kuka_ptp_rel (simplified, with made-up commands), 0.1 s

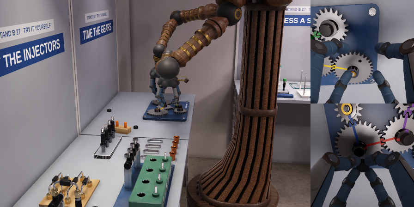R joints 44 84 -123 121 65 -66 38, 509 -163 102, 1 0 -100, 70 71 1, 21, tips 0 -18 178, 20 0 177, 0 22 178, -20 0 177. L joints 47 60 -115 129 51 -92 41, 415 79 103, 0 0 -100, -68 73 0, 75, tips 0 48 179, 47 0 179, 0 -47 179, -47 0 179. Torso joints 444. Base. Camera 163 2208 742, 15 -95 -29, -99 -15 0

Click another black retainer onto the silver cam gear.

R: PTP_REL {A1 1.43, A2 0.00, A3 -1.29, A4 2.68, A5 -2.01, A6 -0.29, A7 1.70}
R: GRIP(5.9)
L: PTP_REL {A1 1.76, A2 1.52, A3 0.37, A4 -1.56, A5 1.45, A6 1.65, A7 -3.79}
L: GRIP(78.0)
